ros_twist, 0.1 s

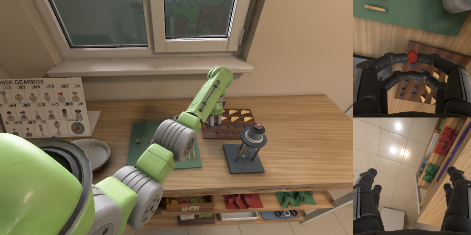R 473 -426 185, 0 0 -100, 64 77 0, 126, tips 18 -74 147, 18 74 147, -18 74 147, -18 -74 147. L 658 152 110, 0 1 -100, 76 65 0, 11, tips 19 13 130, 18 -14 131, -18 -5 130, -18 5 130. Base. Head 28 46. Camera 106 37 707, 61 33 -72, 47 -88 0

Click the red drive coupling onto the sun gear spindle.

right_twist: {linear: {x: 0.001, y: -0.003, z: -0.002}, angular: {x: 0.00, y: 0.00, z: 0.00}}
right_gripper: {position: 0.126}
right_thumb: {thumb_x: 0.000, thumb_y: 0.000, thumb_z: 0.000}
right_index: {index_x: 0.000, index_y: 0.000, index_z: 0.000}
right_middle: {middle_x: 0.000, middle_y: 0.000, middle_z: 0.000}
right_ring: {ring_x: 0.000, ring_y: 0.000, ring_z: 0.000}
left_twist: {linear: {x: 0.010, y: -0.174, z: 0.155}, angular: {x: -0.02, y: -0.02, z: 0.08}}
left_gripper: {position: 0.000}
left_thumb: {thumb_x: 0.000, thumb_y: 0.000, thumb_z: 0.000}
left_index: {index_x: 0.000, index_y: 0.000, index_z: 0.000}
left_middle: {middle_x: 0.000, middle_y: 0.000, middle_z: 0.000}
left_ring: {ring_x: 0.000, ring_y: 0.000, ring_z: 0.000}
cmd_vel: {linear: {x: 0.000, y: 0.000}, angular: {z: 0.00}}
head: {pan: 0.00, tilt: 0.00}
